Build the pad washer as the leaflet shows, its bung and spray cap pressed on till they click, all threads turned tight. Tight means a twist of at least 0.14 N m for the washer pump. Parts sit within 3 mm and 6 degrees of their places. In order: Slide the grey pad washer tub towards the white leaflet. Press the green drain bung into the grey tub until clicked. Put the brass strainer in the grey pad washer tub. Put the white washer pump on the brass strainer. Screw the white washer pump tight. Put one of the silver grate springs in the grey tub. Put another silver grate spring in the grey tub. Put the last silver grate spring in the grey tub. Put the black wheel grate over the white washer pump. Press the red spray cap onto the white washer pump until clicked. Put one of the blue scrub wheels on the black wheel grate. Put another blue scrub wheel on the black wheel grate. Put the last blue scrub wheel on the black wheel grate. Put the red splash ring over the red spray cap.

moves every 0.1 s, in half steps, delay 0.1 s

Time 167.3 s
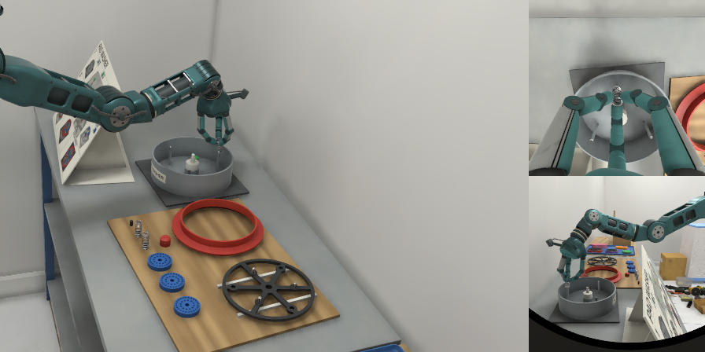C528 R495702667518598510490512401011t500486652i513508652m490506652e433658602

R500520500i488491493m512492493
R502530502i488491493m512492493
R504538502500500498500i488491493m512492493
R506540504t500508496i490492494m509493494
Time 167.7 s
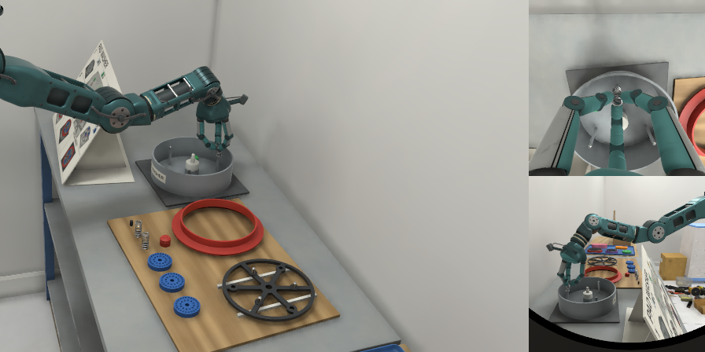C528 R495708668518598510490512401011t500485652i513508652m490506652e432659602

R508540504500500498500t500507497i492493495m507495496
R506532504i492493495m507495496
R504524502502500498500i492493495m507495496
R502514500i492493495m507494496
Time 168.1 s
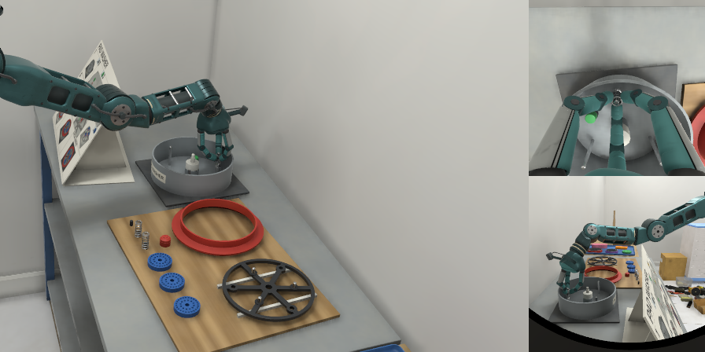C528 R497716668519598510490512401011t500485652i513508652m490506652e433657603

R502506500i492493495m507495496
Ri492493495m507495496
Ri492493495m507495496
Rt500506497i494495496m505496497
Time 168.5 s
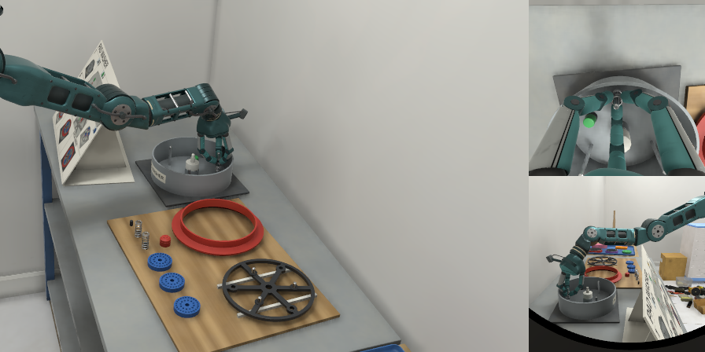C528 R497717668520597510490513401011t500485652i513508652m490506652e433657603

R500498500t500502499i498498499m502499499
R502496500t500499500i501500500m499500500
Rt500498500
R502494500t500498500i502501500m499501500
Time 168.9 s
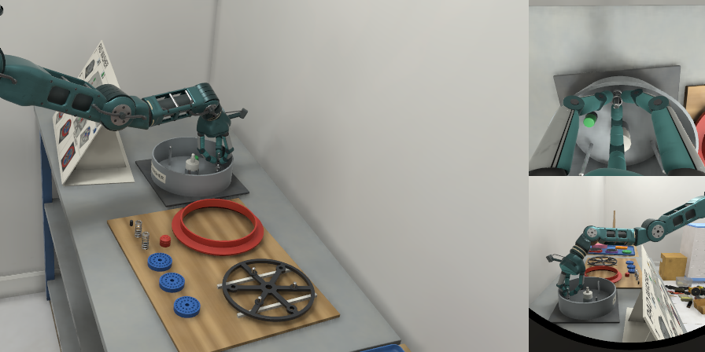C528 R497716668520597511490513401015t500483653i514508653m488507652e433657603

R500484500t500498500i502501500m498501500
R500472500t500496500i504502500m495503500
R498454500m493504500
R498440496500502500500m495503500
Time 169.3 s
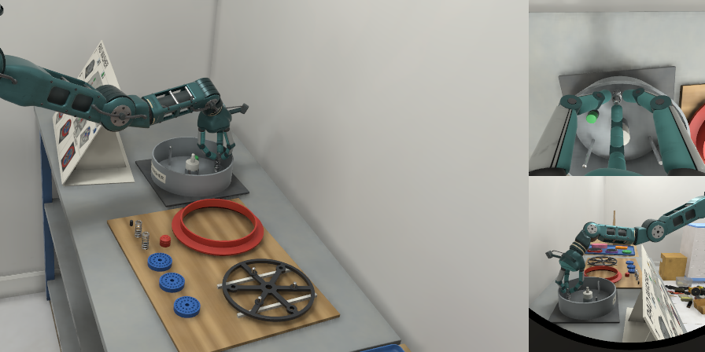C528 R497710668520597511490513401023t500480653i517510652m484509652e433658602

R486440475498512502500
R475452447496524504500
R466472426498532506500
R461492414498534506500
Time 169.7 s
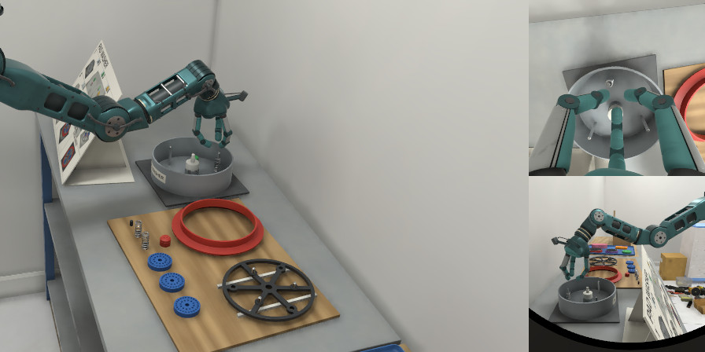C528 R492699658519598507475512404026t500479653i518511653m481511652e429668598

R456506406496532508500
R454512403496528508500
R454514401496522508500
R454514401496516508500
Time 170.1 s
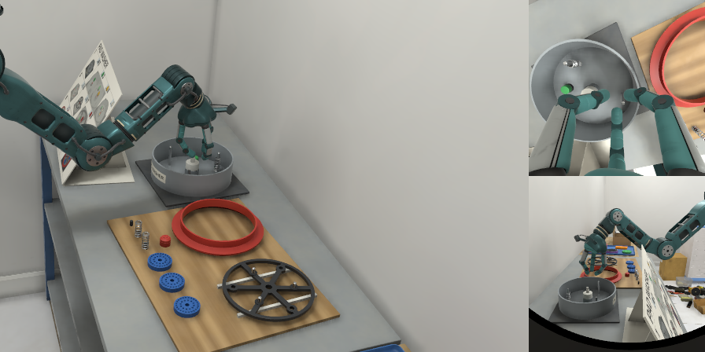C528 R482701637515599502455509411026t500479653i518511653m481511652e421682588

R454512401498512508500
R454510403498510508500
R454508403499510510500
R454506401499512510500
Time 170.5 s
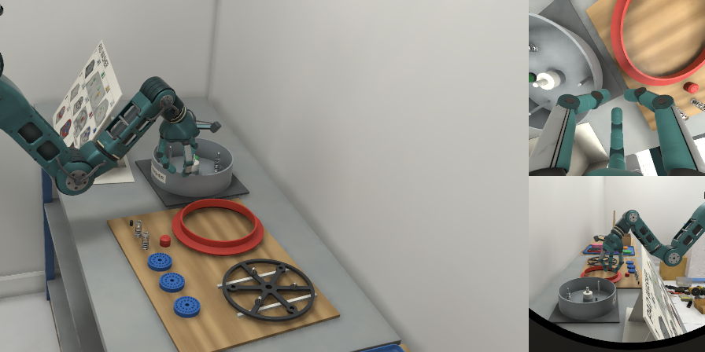C528 R472703616510599501447507416026t500479653i518511653m481511652e414691576

R454504401498518508500
R454504401498524508500
R456508404499528510500
R459512408499532510500
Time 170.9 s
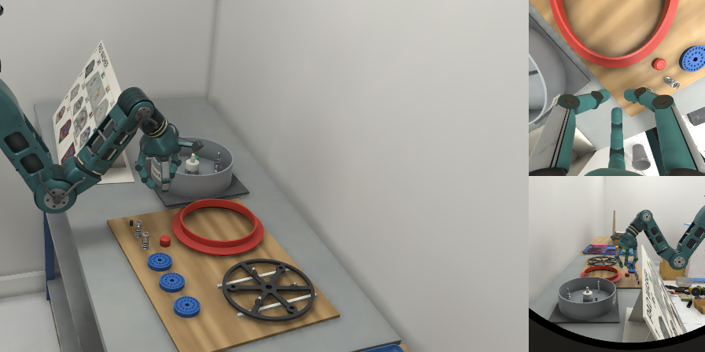C528 R462704594505600500433503426026t500479653i518511653m481511652e407696566

R465518422498530506500
R472526440500526504500
R482528461500518504500
R491526479498510504500
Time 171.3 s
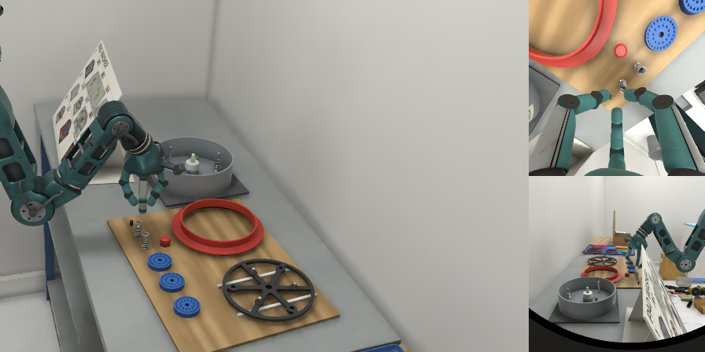C528 R455708580501600501420501440026t500479653i518511653m481511652e398700559

R498516492
hold
R500502500
hold
R498502500
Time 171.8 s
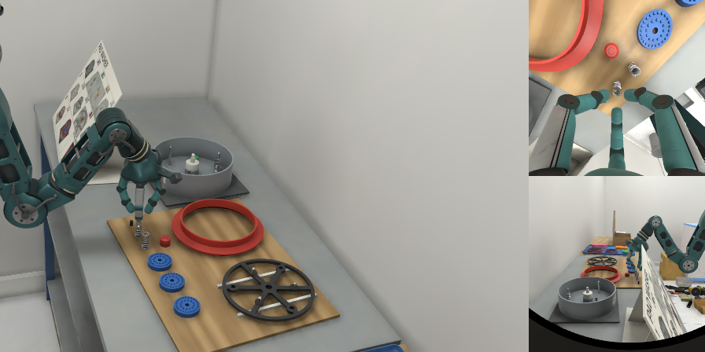C528 R455711579500600500419500442026t500479653i518511653m481511652e396700559

R498516500
R496530500
R496536500
R498532500
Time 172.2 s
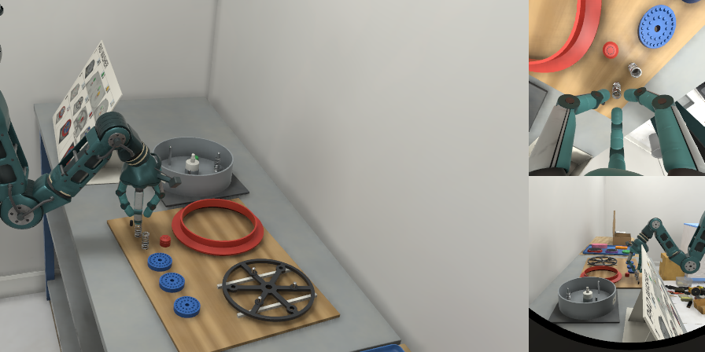C528 R454715579500600500419500441026t500479653i518511653m481511652e392702558

R500520500
hold
hold
hold
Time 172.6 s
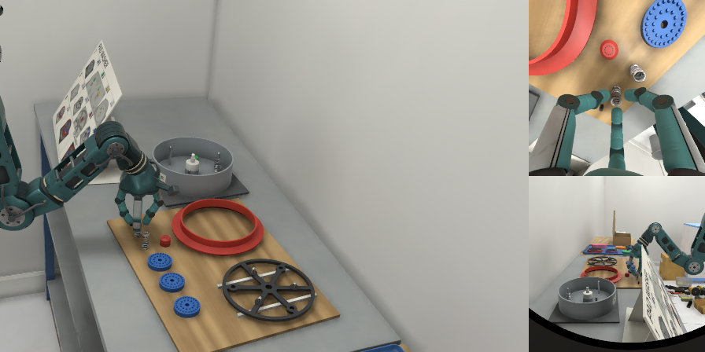C528 R454719579500600500419500441026t500479653i518511653m481511652e390702557

R502498500t500505500i496497500m505497500
R504498500m509495500
R504500500t500505500i495497500m504497500
R502498500t500505500i495497500m505497500
R500488500t500505500i495497500m503498500
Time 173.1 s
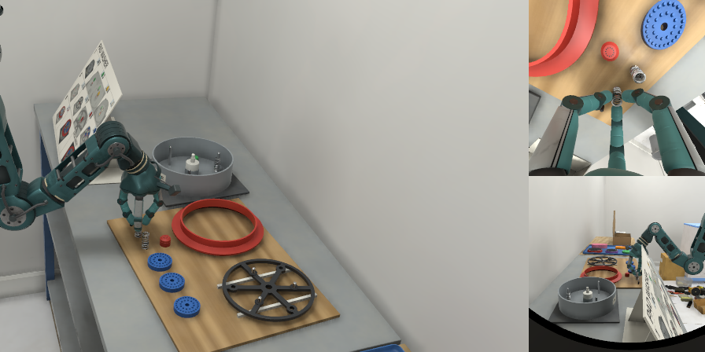C528 R455718579500600500419500441015t500484653i514508653m487508653e391702558

R500472500t500503499i496498498m504497498
R500452500t500506496i491495494m510494494
R502438500t500510494i487492491m514492491
R504430502502500498500m514492491
